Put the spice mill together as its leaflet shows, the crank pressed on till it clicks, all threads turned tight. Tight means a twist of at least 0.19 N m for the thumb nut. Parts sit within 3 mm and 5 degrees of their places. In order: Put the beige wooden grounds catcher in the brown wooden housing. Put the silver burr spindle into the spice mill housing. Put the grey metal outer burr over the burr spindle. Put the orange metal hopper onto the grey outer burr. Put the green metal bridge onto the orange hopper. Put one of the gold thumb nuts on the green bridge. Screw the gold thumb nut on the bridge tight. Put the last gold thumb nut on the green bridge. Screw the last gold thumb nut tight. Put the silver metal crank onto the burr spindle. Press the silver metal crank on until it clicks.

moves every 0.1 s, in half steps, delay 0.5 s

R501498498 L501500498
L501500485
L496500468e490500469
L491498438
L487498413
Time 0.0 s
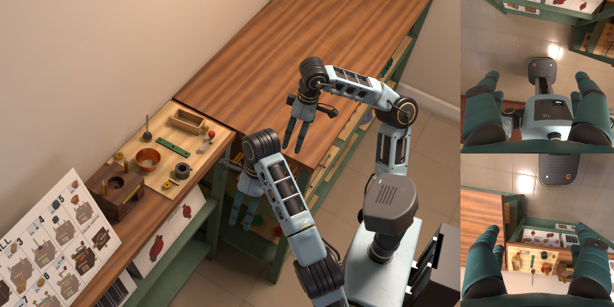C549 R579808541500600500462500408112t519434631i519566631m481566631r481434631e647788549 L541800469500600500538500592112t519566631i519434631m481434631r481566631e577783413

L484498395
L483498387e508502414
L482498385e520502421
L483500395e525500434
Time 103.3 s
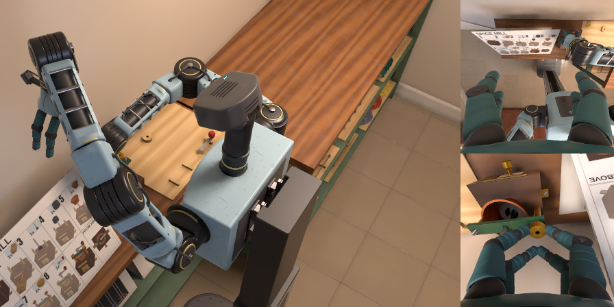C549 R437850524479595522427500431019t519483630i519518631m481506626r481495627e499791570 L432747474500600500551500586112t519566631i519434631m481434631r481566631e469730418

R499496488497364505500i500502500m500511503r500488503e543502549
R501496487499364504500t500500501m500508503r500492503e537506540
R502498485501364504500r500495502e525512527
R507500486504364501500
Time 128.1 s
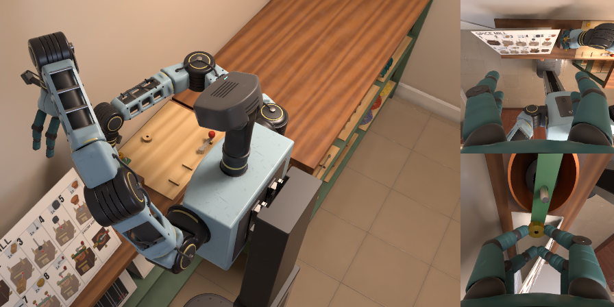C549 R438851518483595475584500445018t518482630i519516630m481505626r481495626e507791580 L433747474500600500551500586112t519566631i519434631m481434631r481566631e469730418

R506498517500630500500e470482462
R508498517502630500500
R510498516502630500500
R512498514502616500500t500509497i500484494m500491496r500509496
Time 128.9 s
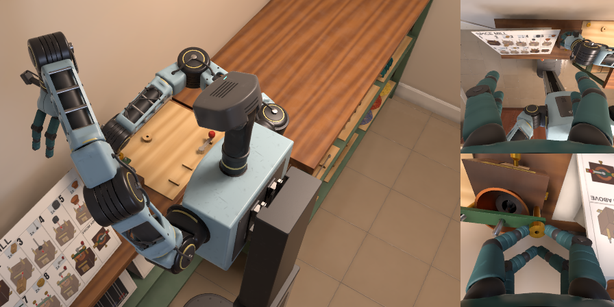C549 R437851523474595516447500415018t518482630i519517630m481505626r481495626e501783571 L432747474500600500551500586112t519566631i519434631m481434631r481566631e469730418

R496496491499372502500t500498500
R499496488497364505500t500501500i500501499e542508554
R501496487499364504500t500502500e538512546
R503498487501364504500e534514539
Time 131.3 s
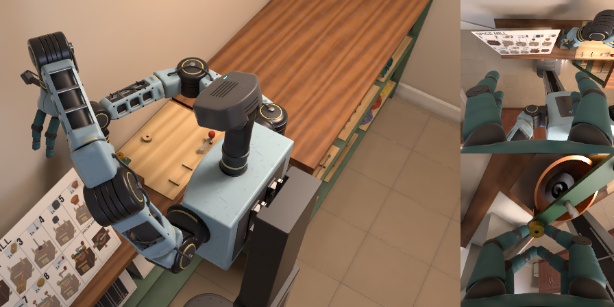C549 R441851517505595470599500516018t519482630i519516631m481505626r481495626e503793575 L432747474500600500551500586112t519566631i519434631m481434631r481566631e469730418

R495498512500630500500e499468496
R498498515500630500500e490468486
R499498515500628500500
R502498516500628500500
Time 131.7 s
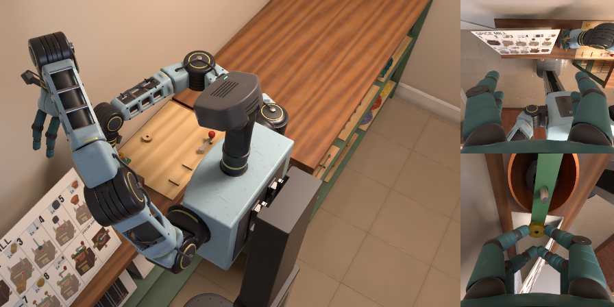C549 R438851518483595475584500445018t519482630i519516631m481505627r481495627e507790579 L433747474500600500551500586112t519566631i519434631m481434631r481566631e469730418

R504498516500628500500
R508498517500630500500e467488457
R510498514500630500500e466492453
R512498514502616500500t500510496i500483493m500491495r500509495e468496454
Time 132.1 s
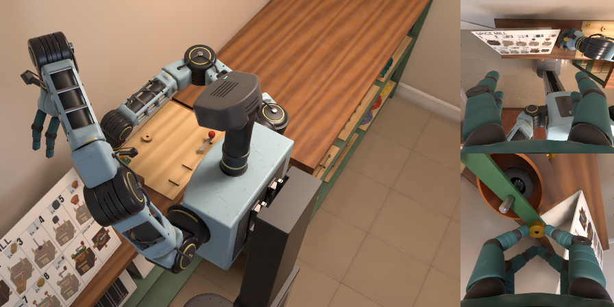C549 R436851520470595493521500402018t519483630i519517631m481505627r481495627e506784578 L432747474500600500551500586112t519566631i519434631m481434631r481566631e469730418

R511498510502590501500t500499500i500499500m500499500r500500499e477500464
R507498504500534502500t500497500i500502500m500502500r500498500e490500486
R502498500500462502500t500495500i500504500m500504500r500496500
R499498494499404502500t500494500i500504499m500511501r500491501
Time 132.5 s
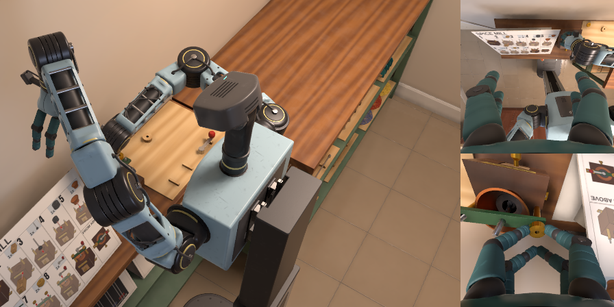C549 R437851523474595516447500415018t519483630i519517631m481505627r481495627e501782571 L432747474500600500551500586112t519566631i519434631m481434631r481566631e469730418

R498498490497374503500t500496501i500504500m500513503r500488503
R499496488497366505500i500503500m500512504r500488504e542506554
R501496485497364505500m500509503r500491503
R502498485501364504500i500501500
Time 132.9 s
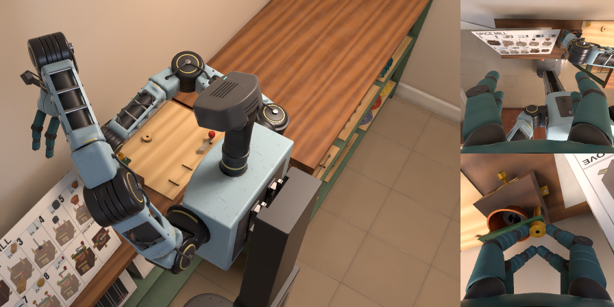C549 R438851524479595523425500434023t518480630i519520631m481507627r481492627e499782568 L432747474500600500551500586112t519566631i519434631m481434631r481566631e469730418

R504500484502366501500i500499500r500497501
R505500486504366501500i500499500m500502500
R509500487504366501500e501526504
R512500491502364501500r500499500e490526492
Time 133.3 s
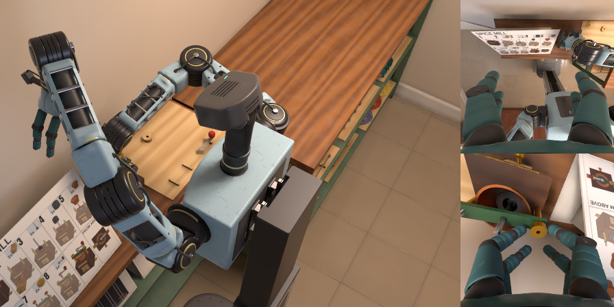C549 R437850522468595500492498400031t518476631i519524631m481520630r481480630e505783577 L433747474500600500551500586112t519566631i519434631m481434631r481566631e469730418

R515500492502364501500e484524485
R515500494500368500500
R516498496500378500500
R514500499500402500500
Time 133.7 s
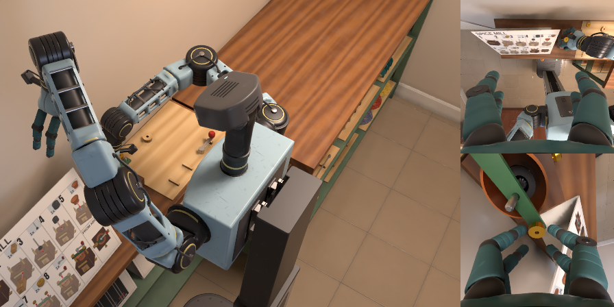C549 R437851519477595479567500426031t518476631i519523631m481523631r481477631e508788580 L433747474500600500551500586112t519566631i519434631m481434631r481566631e469730418

R510498500500432502500
R506498501500462502500
R504498501500482500500
hold
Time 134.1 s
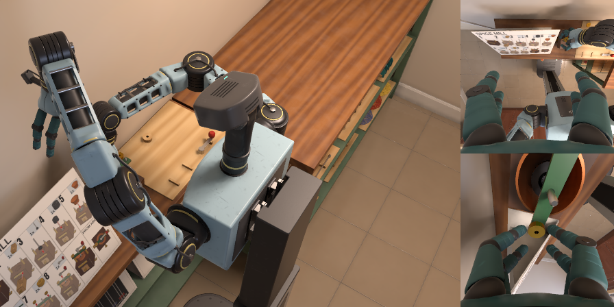C549 R440851518499595469600500495031t518476631i519523631m481523631r481477631e505792577 L433747474500600500551500586112t519566631i519434631m481434631r481566631e469730418

R504500499500498500500
hold
hold
hold
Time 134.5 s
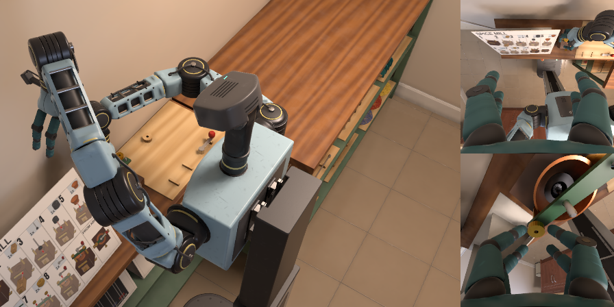C549 R441850518508595470597500526031t518476631i519523631m481523631r481477631e503794574 L433747474500600500551500586112t519566631i519434631m481434631r481566631e469730418

R502498500
R501498498t500506500i500494500m500495500r500506500
Rt500512500i500488500m500489500r500512500
Rt500512500i500488500m500489500r500512500
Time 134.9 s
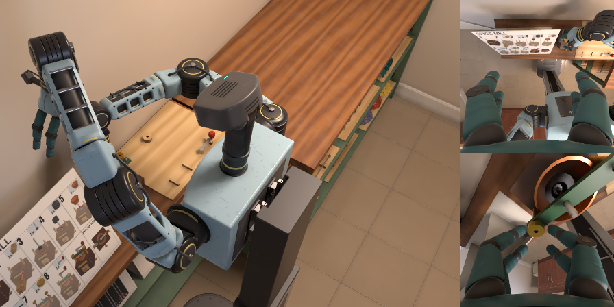C549 R441851518508595470596500527031t518476631i519523631m481523631r481477631e502794574 L433747474500600500551500586112t519566631i519434631m481434631r481566631e469730418

Rt500502499i500497499m500498499r500503499
Rt500510495i500483492m500488494r500512494
Rt500519490i500470483m500477486r500523486
Rt500524488i500465479m500471482r500528482
Rm500479487r500520486
Rt500526487i500464478m500478486r500522486
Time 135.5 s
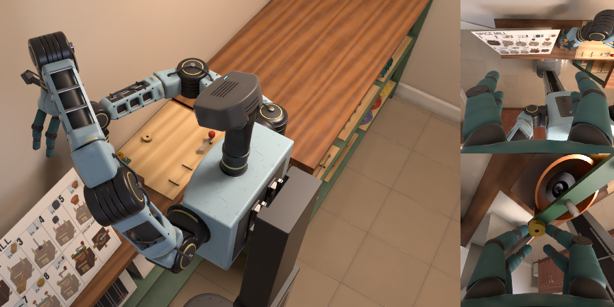C549 R441850517508595470596500527021t518482633i519519633m481514631r481486631e502794574 L432747474500600500551500586112t519566631i519434631m481434631r481566631e469730418

Rt500525488m500478487
Rt500523489i500467481m500481489r500519489
Rt500525488i500464478m500478487r500522486
R503498503500506500500
